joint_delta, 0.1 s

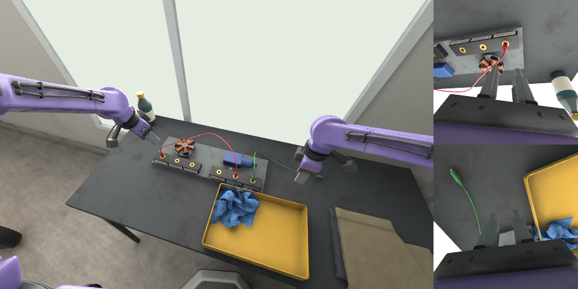R joints 126 53 44 112 -53 -82 5, 467 -258 840, 0 -2 -100, -92 40 0, 29. L joints 146 29 9 102 -18 -38 -15, 565 276 882, 28 -19 -94, 57 82 0, 28. Torso joints 659. Base. Camera 128 6 1372, 65 4 -76, 7 -100 0

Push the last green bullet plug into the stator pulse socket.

R495446474442518423459500 L499500499499500499500500 B500500500
